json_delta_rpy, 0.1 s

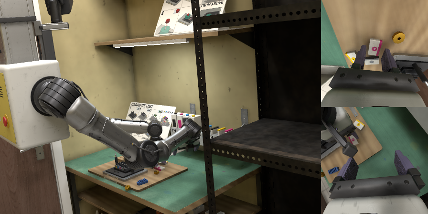R 669 -39 134, 25 66 -71, 94 -35 1, 94. L 617 112 50, 0 0 -100, -100 1 0, 41. Base. Camera -376 -1344 678, 57 80 -20, 80 -59 -10

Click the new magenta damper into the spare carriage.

{"left": {"position": {"x": 0.0, "y": 0.1, "z": -3.2}}}
